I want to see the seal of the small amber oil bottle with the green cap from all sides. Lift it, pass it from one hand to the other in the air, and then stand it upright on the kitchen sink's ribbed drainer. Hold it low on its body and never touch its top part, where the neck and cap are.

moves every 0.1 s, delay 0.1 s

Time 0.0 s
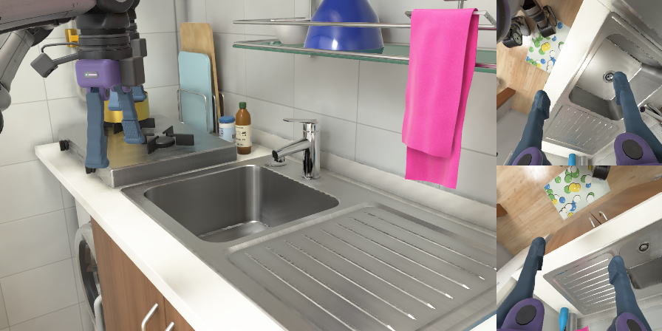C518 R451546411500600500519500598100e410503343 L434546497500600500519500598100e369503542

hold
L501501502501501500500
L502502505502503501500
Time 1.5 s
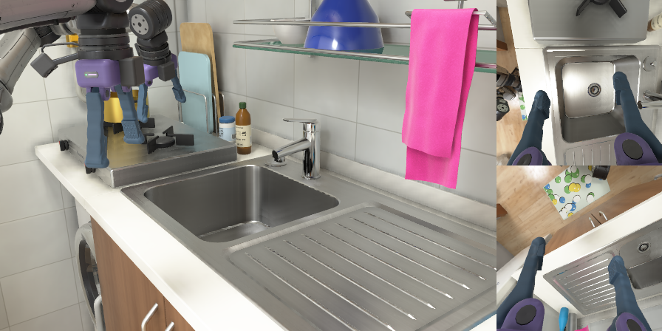C518 R451546411500600500519500598100e410503343 L446556529498593536570475567100e375504542

L512508529511515503500
L512508529511515502500
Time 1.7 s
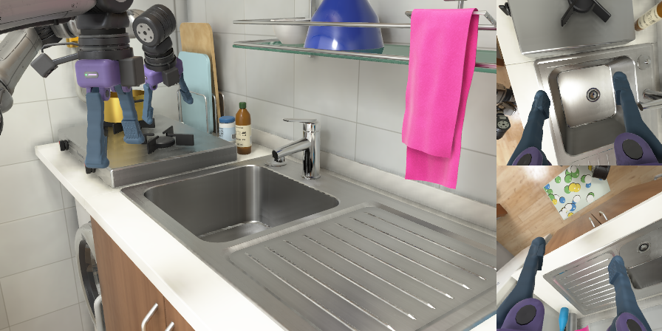C518 R451546411500600500519500598100e410503343 L449558535500590543578473556100e375505543

L512509528510515502500
L511509528510515503500
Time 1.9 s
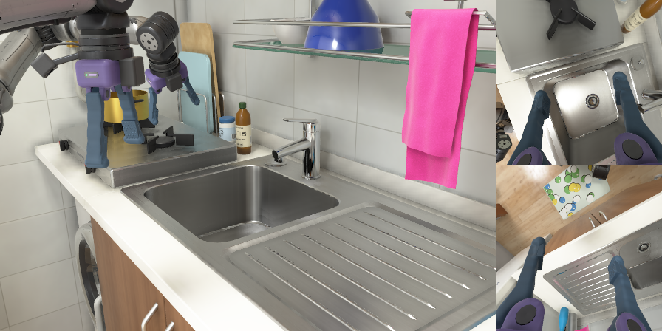C518 R451546411500600500519500598100e410503343 L452560542504586550585470544100e375506543

L512508528510515503500
L512508528510515503500
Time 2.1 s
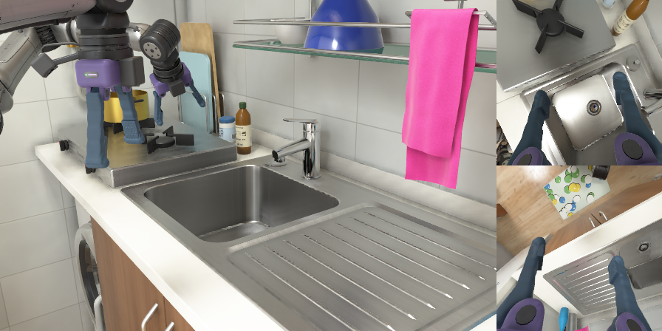C518 R451546411500600500519500598100e410503343 L454562548508583556590470532100e375507544

L512508528510515503500e496507504
L512508527510515502500
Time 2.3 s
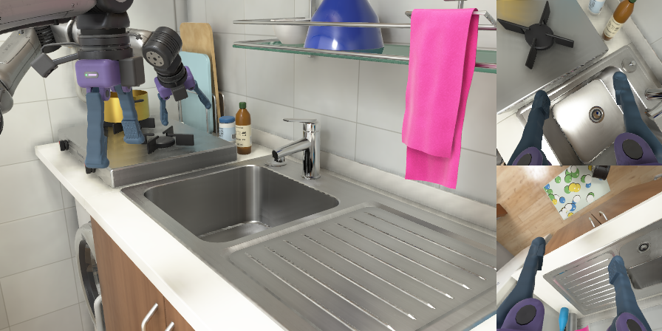C518 R451546411500600500519500598100e410503343 L457563554513578561594470519100e375508544

L513508527510515502500
L513508528510515503500
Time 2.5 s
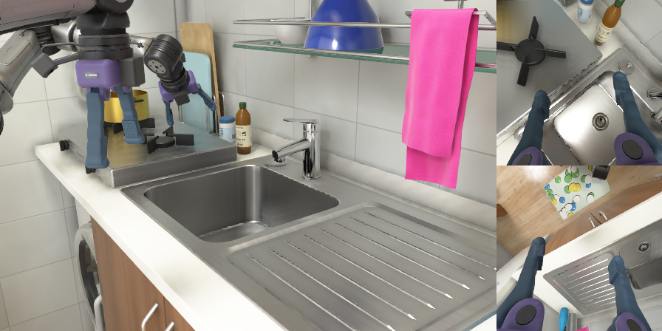C518 R451546411500600500519500598100e410503343 L460565560519574565596471505100e374510545

L512509528510515503500
L512509527510516503500
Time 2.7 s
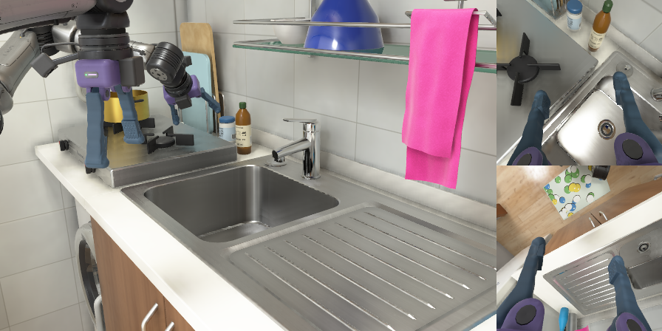C518 R451546411500600500519500598100e410503343 L463567567524570568596474492100e373510545

L513508527509516503500
L513508527509515502500
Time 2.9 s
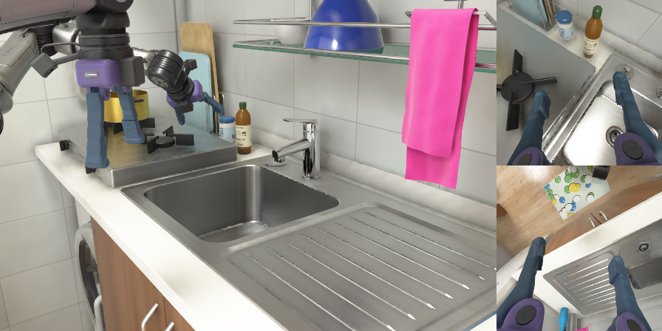C518 R451546411500600500519500598100e410503343 L465569573531565569595478478100e372510546

L512508527510515502500
L512508527510515503500
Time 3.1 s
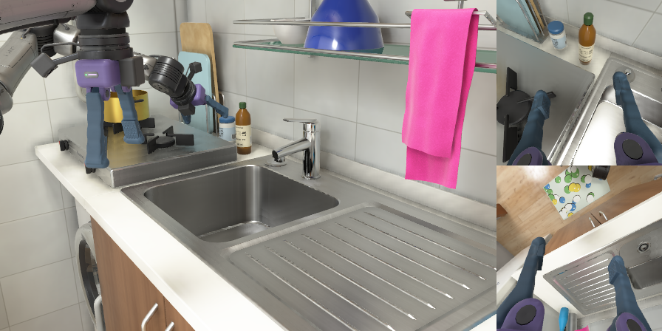C518 R451546411500600500519500598100e410503343 L468571579537561570592482466100e372511546

L513508527510515503500
L513509527509515502500
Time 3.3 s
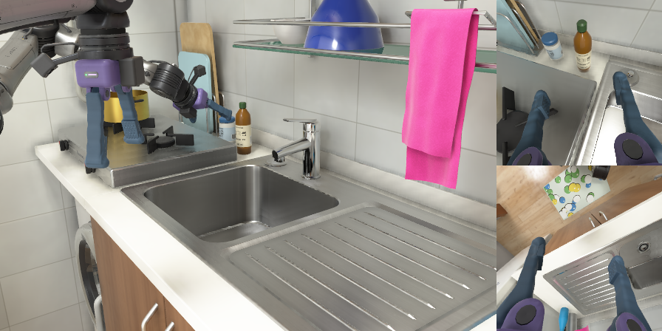C518 R451546411500600500519500598100e410503343 L471573585544557570588488454100e372511546

L511509525508514502500
L509507522508512502500
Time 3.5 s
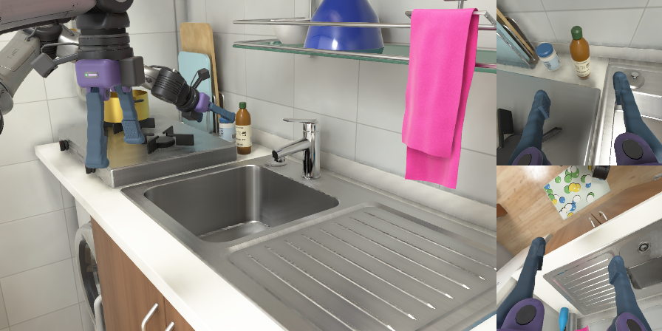C518 R451546411500600500519500598100e410503343 L474575591551553568582493444100e373512547

L508504516506509501500
L505503510504506501500
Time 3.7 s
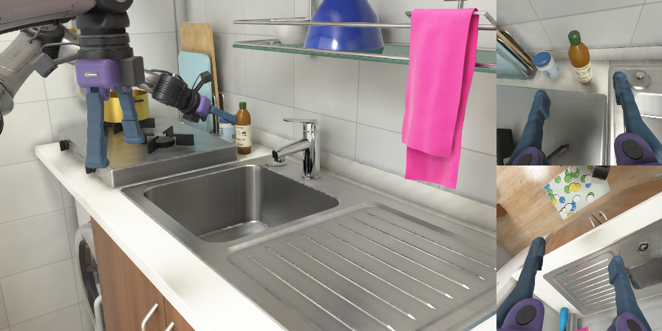C518 R451546411500600500519500598100e410503343 L475576596556550567577498437100e373514547

L502502505
L501501502500501500500
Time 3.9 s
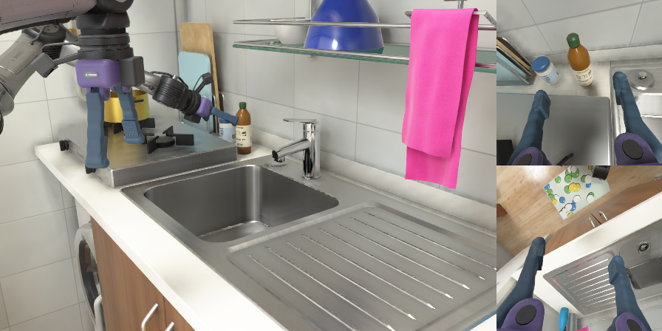C518 R451546411500600500519500598100e410503343 L476577597558549566575500434100e374515548

hold
hold
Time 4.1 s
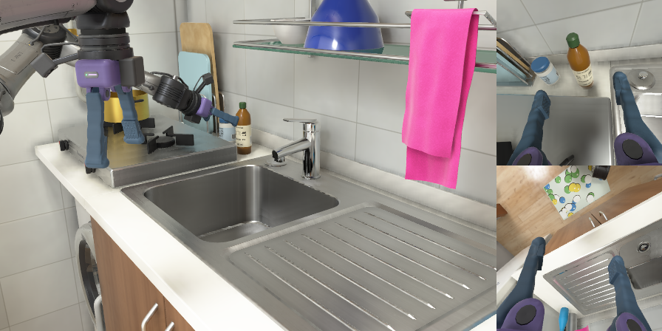C518 R451546411500600500519500598100e410503343 L477577598558549565575500433100e374515548

L500500500500500500484
L503503503
L508508506
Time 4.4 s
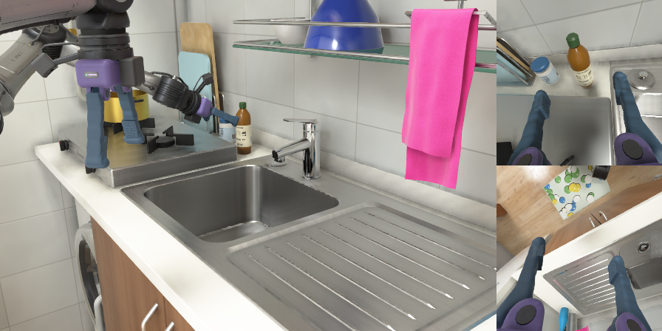C518 R451546411500600500519500598100e410503343 L477577598558549565575500433100e374515548

L514515511
L519520517
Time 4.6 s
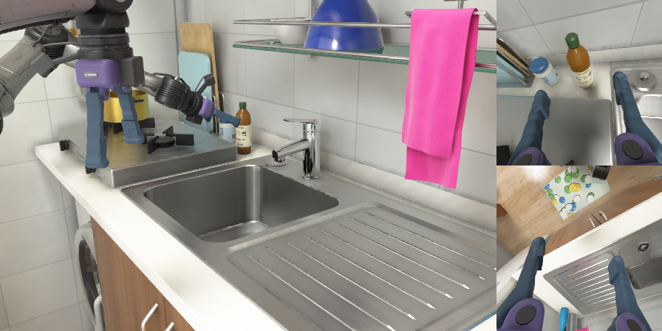C518 R451546411500600500519500598100e410503343 L478579599558549565575500433100e375517548

L522522520
L523521521
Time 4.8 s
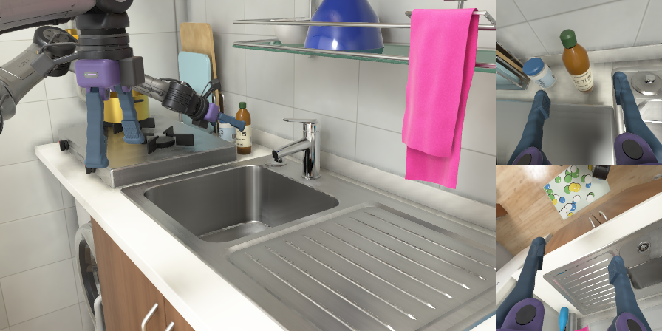C518 R451546411500600500519500598100e410503343 L482583603558549565575500433100e379524550

L520518521501500499500
L516514518
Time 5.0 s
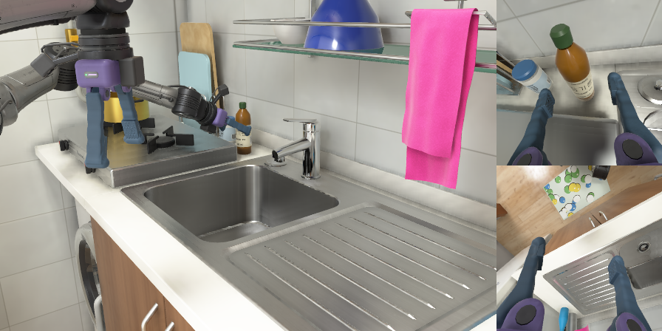C518 R451546411500600500519500598100e410503343 L488588607558549565575500433084e383534551

L510509512
L505505507
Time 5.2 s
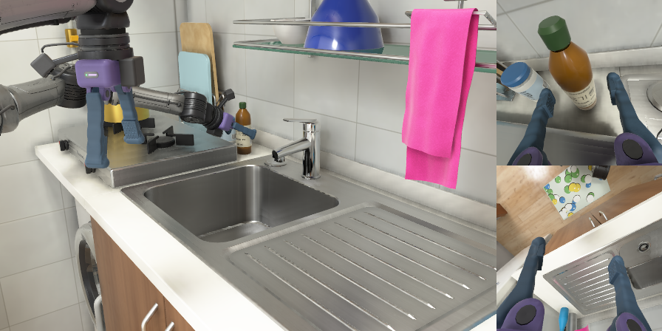C518 R451546411500600500519500598100e410503343 L491591612558549565575500433084e385545552

L503500503
L501500500500500500500
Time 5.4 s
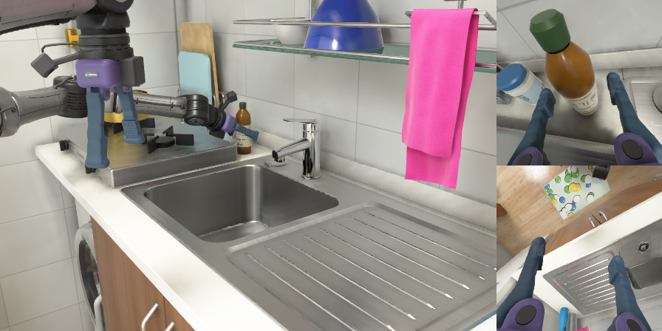C518 R451546411500600500519500598100e410503343 L492592613558549565575500433084e386550551

hold
L500500500500500500460
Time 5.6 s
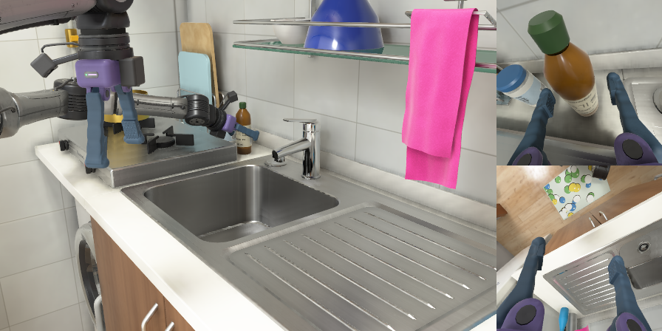C518 R451546411500600500519500598100e410503343 L492593613558549565575500433084e386551551

L501500500500500500460
L501500500500500500460
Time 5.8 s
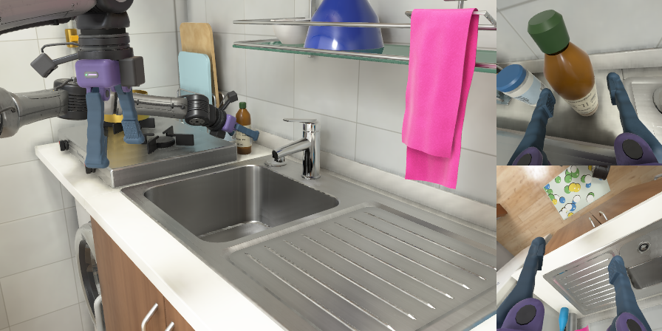C518 R451546411500600500519500598100e410503343 L492593613558549565575500433084e386551551

L500500500500500500462
hold
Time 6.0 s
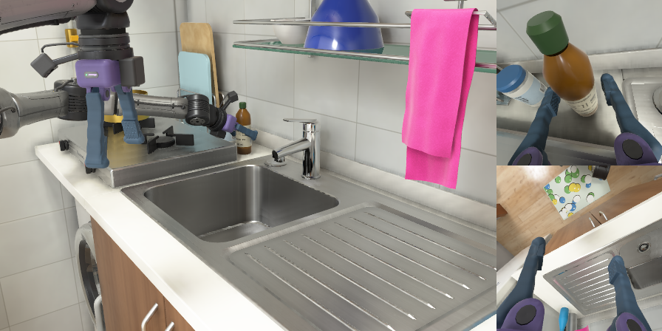C518 R451546411500600500519500598100e410503343 L493593613558549565575500433054e386552551

hold
hold
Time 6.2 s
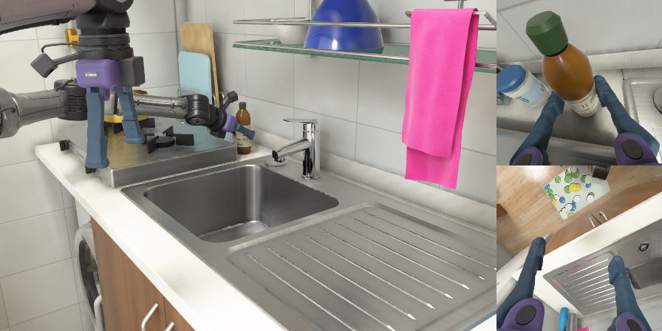C518 R451546411500600500519500598100e410503343 L493593613558549565575500433044e386552551

hold
L500499500
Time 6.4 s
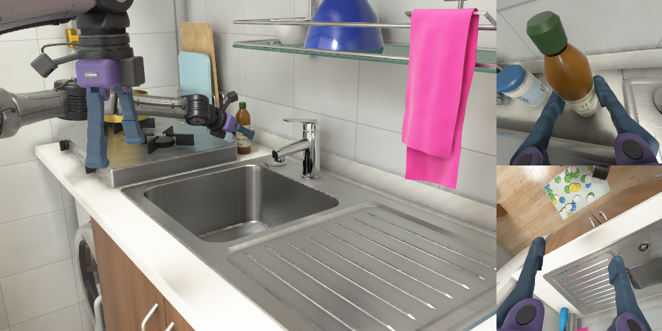C518 R451546411500600500519500598100e410503343 L493593613558549565575500433043e386552551

L500495500500500500495
L500488500
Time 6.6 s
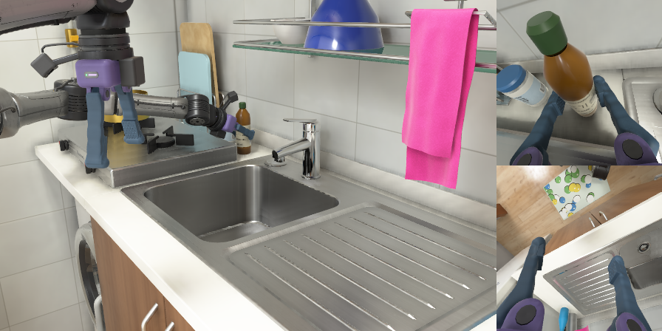C518 R451546411500600500519500598100e410503343 L492592613558549565575500433043e386552551

L500475500
L499465500
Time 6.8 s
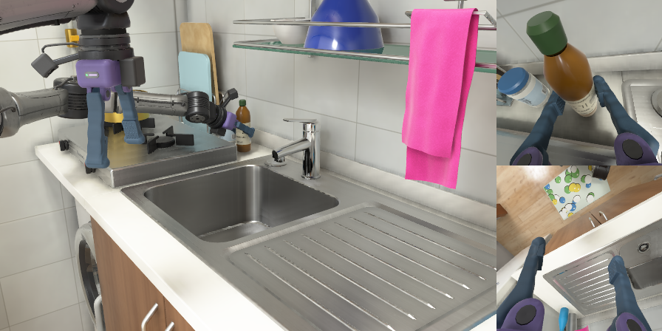C518 R451546411500600500519500598100e410503343 L493589613558549565575500433042e386550551

L499463499
L500465499
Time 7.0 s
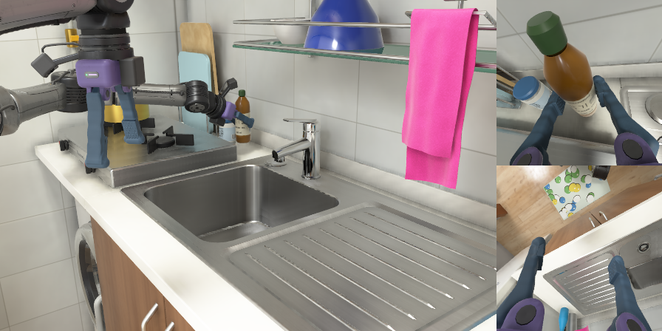C518 R451546411500600500519500598100e410503343 L492581614558549565575500433042e385546552

L500474500
L500484500
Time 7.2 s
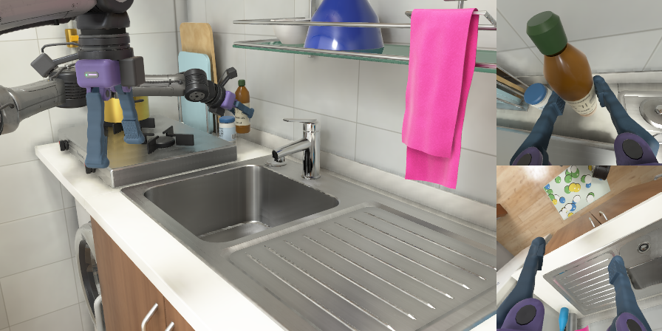C518 R451546411500600500519500598100e410503343 L492574613558549565575500433042e385544552

L500492500
hold
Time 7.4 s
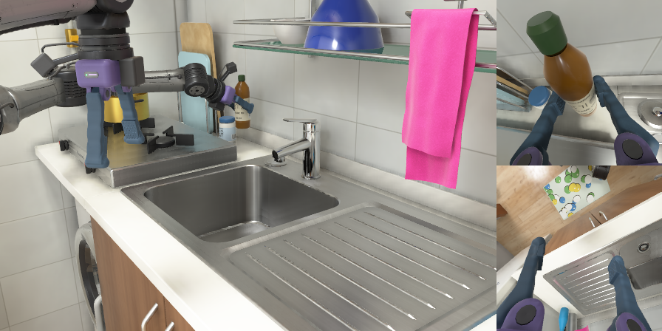C518 R451546411500600500519500598100e410503343 L492572613558549565575500433042e384543552

L500499500
hold
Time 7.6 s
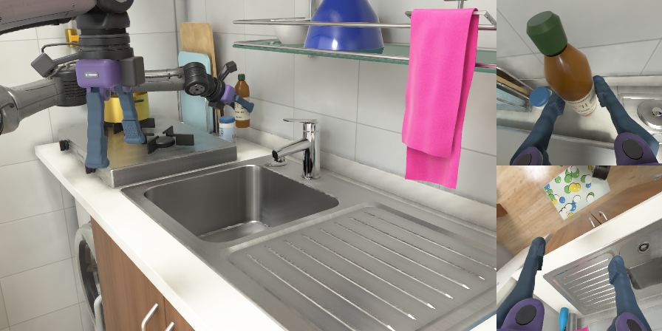C518 R451546411500600500519500598100e410503343 L492571613558549565575500433042e384543552

L500499499
R500501499501502500500 L499498495500501499500
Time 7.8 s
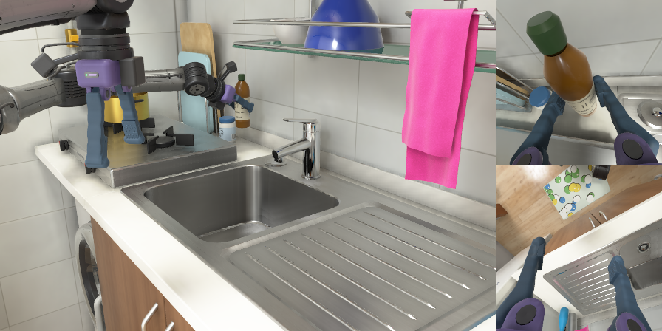C518 R451546411500600500519500598100e410503343 L492571613558549565575500433042e384543552

R501501499503504501500 L497497490500503500500
R503502500505506501500 L494495481500505500500
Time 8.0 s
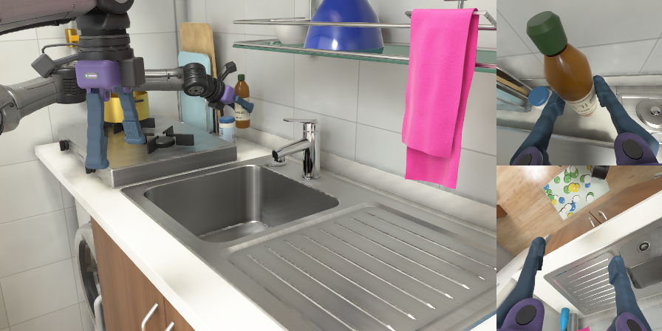C518 R451547411500600501521499598100e410503342 L492571612559548565574500433042e384541552

R504504500507509502500 L490495472500506500500
R504506500509512503500 L486494464500508500500
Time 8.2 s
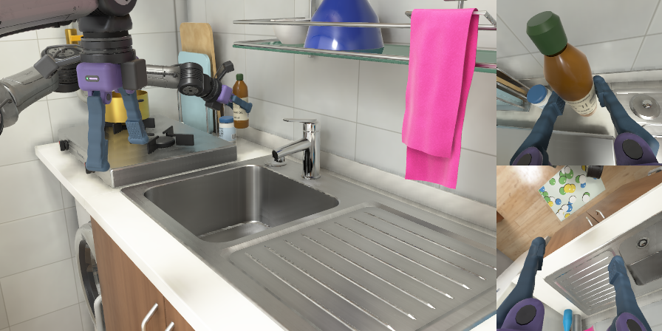C518 R452547411499600505527495596100e410504341 L491570607562548562571500430042e381533551

R505506500510514502500 L483493456500511500500
R506505500510514502500 L482493452499512501500
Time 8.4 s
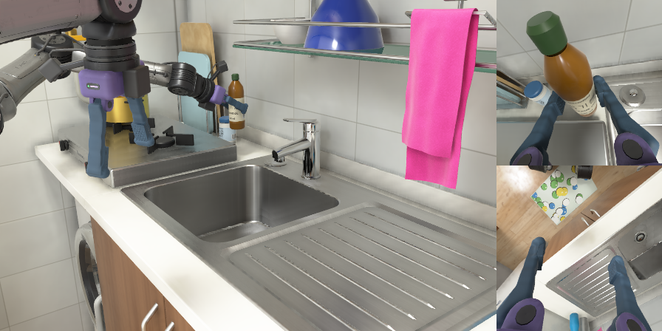C518 R453549411497599513537489592100e411506338 L488569598566548558566500425042e377524550

R506506500511514503500 L481493450499512501500
R506506500511515503500 L482493449500512500500
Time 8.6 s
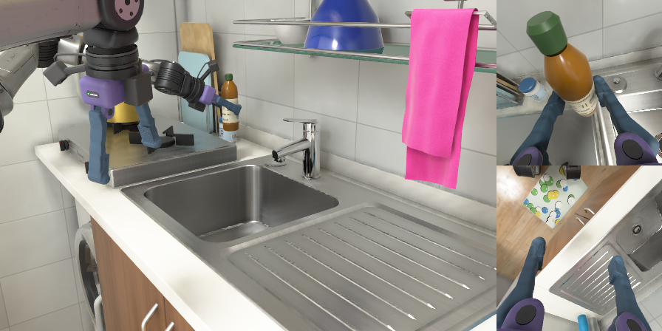C518 R454550411498598521547483587100e412507334 L483568588571548551559500419042e371516548

R506506500510515503500 L482492448500513500500e472485494
R505505500510514503500 L482492449500513500500
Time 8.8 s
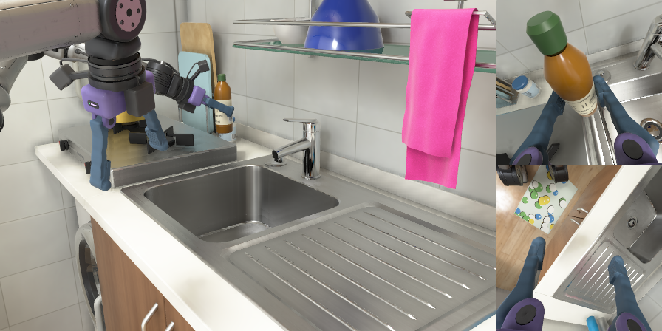C518 R455551411498596529557477579100e412510330 L479566576575548545551500414042e364511547

R506506500511515502500 L483492449500513500500
R507506500511515502500 L484493448500513500500
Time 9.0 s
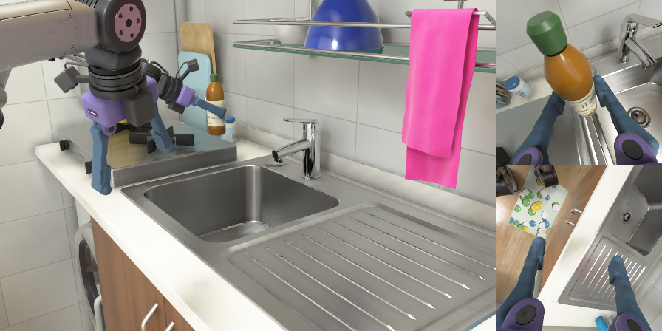C518 R457553411499593537566473570100e412511326 L475565565579548537543500410042e358509545

R506506500511514503500 L485493447500513500500
R506506500510514503500 L489494448500513500500e486494493
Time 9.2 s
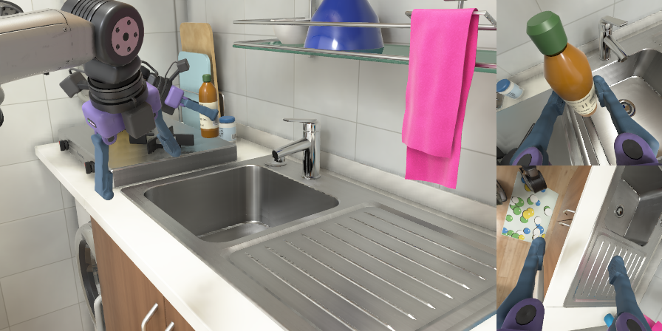C518 R458554411502590544574469560100e412513322 L471563554582548530534500406042e353506543

R507505500510515503500e496504484 L494495447500514500500e492497496
R507505500511515503500 L500497446500514500500e500499499
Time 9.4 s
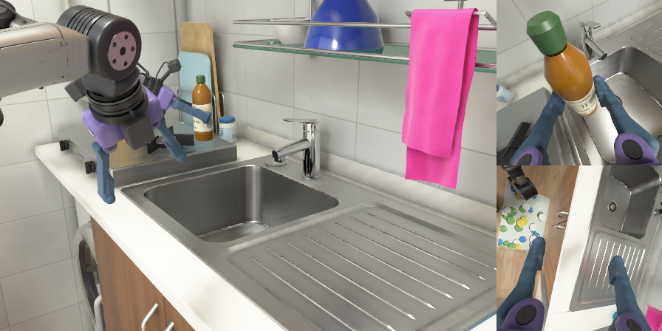C518 R460555411506586550581466548100e411515318 L469563542585548522525500403042e350505542

R506505500511514502500 L505499446500514500500e508502503
R507506500510514502500 L509501446500515500500e516505505
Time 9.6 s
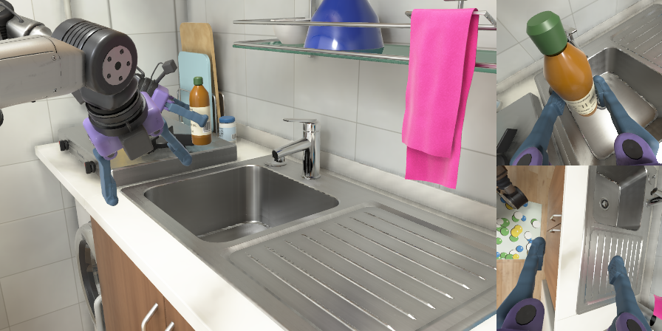C518 R461556411510582557586465536100e410516315 L469562530586549513514500401042e349504542

R507505500510514503500 L512501446500515500500e521506507
R507506499511515503500 L512502446500515500500
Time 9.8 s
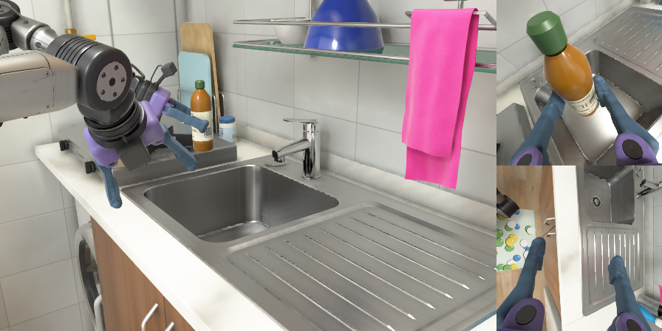C518 R463558411515578561590464523100e410517312 L472563519587549503503500400042e353505543

R507506499511515502500 L512503446500515500500
R506505499510514502500 L512502447500515499500
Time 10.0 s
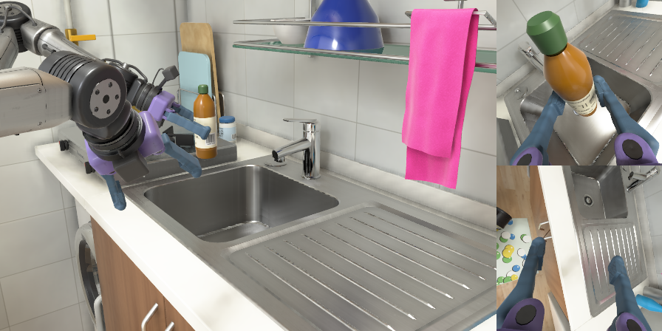C518 R464559411521572566593465509100e409519309 L475563506587549493492501400042e359507544

R507505499510514503500 L512502447499515499500
R507505500511515503500 L512502446499515500500e536518505
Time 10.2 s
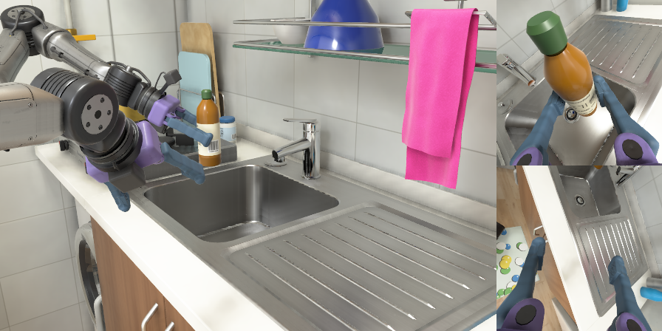C518 R466560411527568568594466496100e408519307 L477564495586549483481501402042e366509546

R507505499511515503500 L511502447500515500500e537519503
R506504499509513502500 L510502451500514499500e537518500
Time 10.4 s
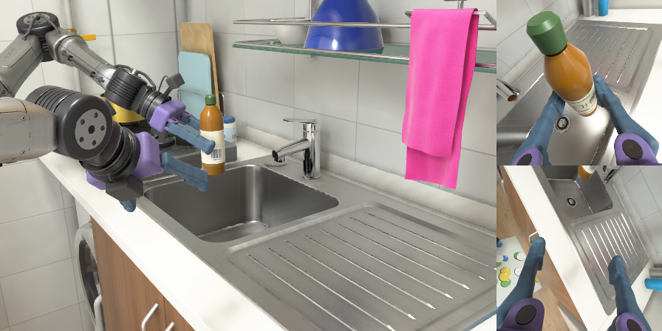C518 R467561411533563571594470483100e407518305 L480565482583549474470500405042e374513547

R505504499508512502500 L510501456499512499500
R505505499508512502500 L510501459499512499500
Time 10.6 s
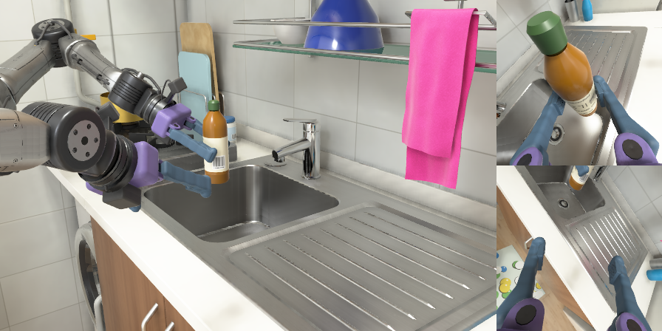C518 R469562411539558571592473471100e405516305 L482566472580549466461500408042e382516547

R506505500508511502500e492466519 L509501459500512500500
R504505501508511502500e487445541 L509501458500512500500
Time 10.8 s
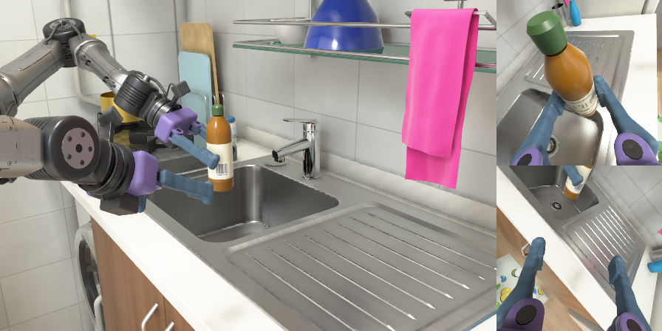C518 R470564411545555571589477462100e404511306 L484566463577549459453500412042e390516545

R504505500509512503500e479435566 L509501455500512499500
R506503498510514503500e481451566 L510501452500513499500
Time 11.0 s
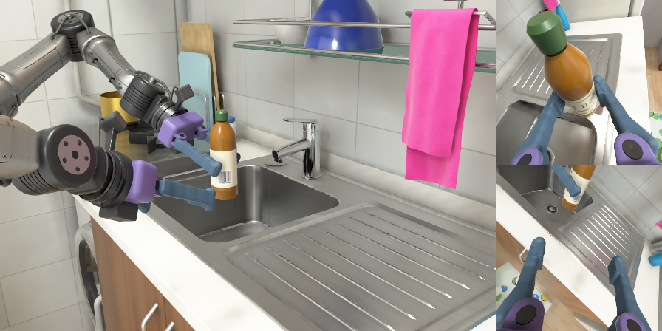C518 R471565411549551571586481453100e401500315 L487567453573549452445500416042e397512540

R510502496510515502500e490477546 L510501450499514500500
R509505495510515502500e498492529 L510502449499514500500
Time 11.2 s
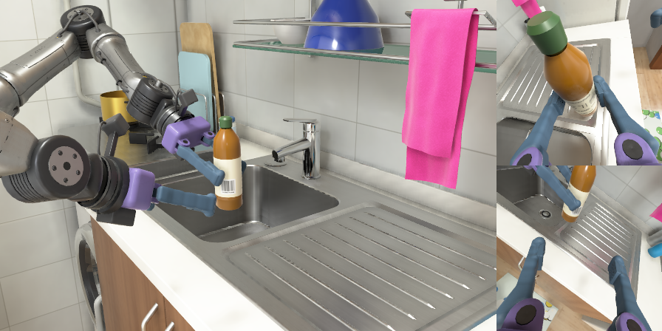C518 R472565411556547569581487443100e397489329 L489567443568549445437500422042e405510534

R508505497509514502500e502498519 L509501456500512499500
R506505499507512502500e503501512 L507500466500510499500
